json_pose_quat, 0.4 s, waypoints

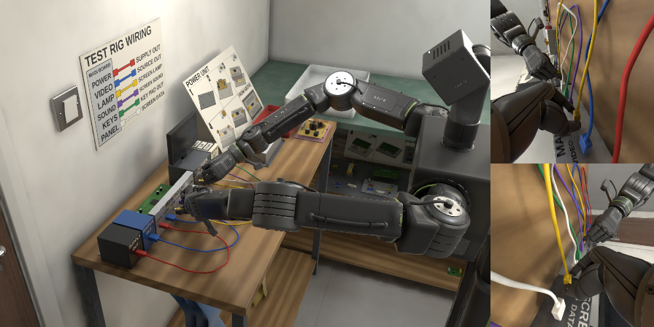R 710 -78 38, 76 1 -65, 2 100 3, 3, tips 11 27 104, 13 49 106, 6 37 55, -8 36 49, -18 34 45. L 710 79 39, 75 -2 -66, 1 100 -2, 2, tips 10 -28 104, 13 -50 106, 5 -37 56, -8 -35 50, -18 -34 45. Base. Camera 168 1009 851, 30 -80 -53, -93 -36 1
{"right": {"position": [0.710, -0.078, 0.038], "rotation": [0.415, 0.016, 0.910, 0.011], "gripper": 0.003, "thumb": [0.011, 0.027, 0.104], "index": [0.013, 0.049, 0.106], "middle": [0.006, 0.037, 0.055], "ring": [-0.008, 0.036, 0.049], "little": [-0.018, 0.034, 0.045]}, "left": {"position": [0.710, 0.079, 0.039], "rotation": [0.413, 0.001, 0.911, -0.010], "gripper": 0.002, "thumb": [0.010, -0.028, 0.104], "index": [0.013, -0.050, 0.106], "middle": [0.005, -0.037, 0.056], "ring": [-0.008, -0.035, 0.050], "little": [-0.018, -0.034, 0.045]}, "base": [0.000, 0.000, 0.000]}

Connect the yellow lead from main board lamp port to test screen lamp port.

{"right": {"position": [0.710, -0.079, 0.038], "gripper": 0.000, "thumb": [0.014, 0.040, 0.100], "index": [0.015, 0.036, 0.101], "middle": [0.006, 0.038, 0.054], "ring": [-0.008, 0.036, 0.048], "little": [-0.018, 0.035, 0.044]}, "left": {"position": [0.713, 0.079, 0.039], "gripper": 0.000, "thumb": [0.013, -0.040, 0.100], "index": [0.015, -0.037, 0.101], "middle": [0.005, -0.038, 0.054], "ring": [-0.008, -0.036, 0.048], "little": [-0.018, -0.034, 0.044]}}
